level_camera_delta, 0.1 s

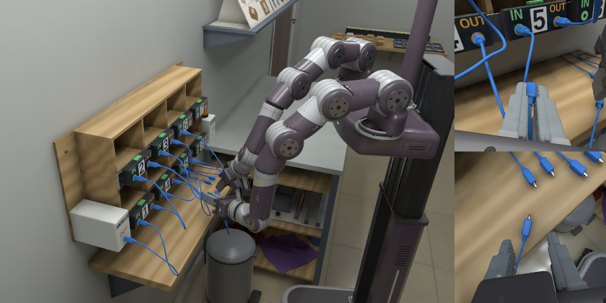R 17 840 1259, -34 82 46, 79 -1 61, 42. L -40 808 1139, -71 14 69, 70 30 65, 12. Base. Camera 902, 2 48 88, 100 -3 0

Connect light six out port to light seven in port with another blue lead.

R501500502 L501499501500500500488 B500500500
